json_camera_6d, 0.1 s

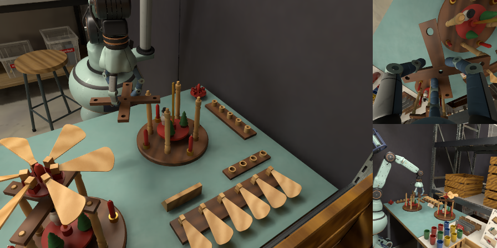R -183 -82 742, -7 77 64, 78 44 -45, 47, tips 0 -30 146, 28 15 147, -28 15 147. Base. Camera 1432, 4 -78 -62
{"arm": {"position": [-0.183, -0.082, 0.742], "rotation": [0.626, -0.465, 0.626, 0.777, 0.444, -0.447], "gripper": 0.047, "thumb": [0.000, -0.030, 0.146], "index": [0.028, 0.015, 0.147], "middle": [-0.028, 0.015, 0.147]}, "base": [0.000, 0.000, 0.000]}

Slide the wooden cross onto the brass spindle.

{"arm": {"position": [-0.127, -0.120, 0.750], "rotation": [0.710, -0.415, 0.569, 0.701, 0.494, -0.514], "gripper": 0.032, "thumb": [0.000, -0.030, 0.146], "index": [0.015, 0.013, 0.143], "middle": [-0.016, 0.013, 0.144]}, "base": [0.000, 0.000, 0.000]}
